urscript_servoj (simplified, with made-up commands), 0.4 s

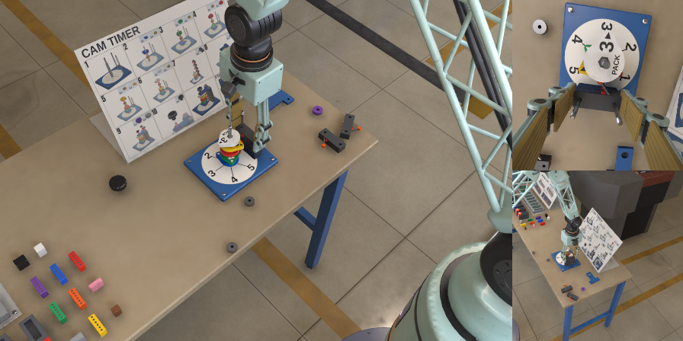R joints 1 40 121 0 19 89, 680 -8 882, 0 0 -100, 100 0 0, 73. Torso joints 155. Camera 85 585 1860, 41 -43 -80, -68 -73 5
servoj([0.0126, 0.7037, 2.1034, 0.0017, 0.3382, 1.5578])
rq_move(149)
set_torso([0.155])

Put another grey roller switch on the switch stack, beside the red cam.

servoj([0.0126, 0.7033, 2.1060, 0.0012, 0.3336, 1.5582])
rq_move(133)
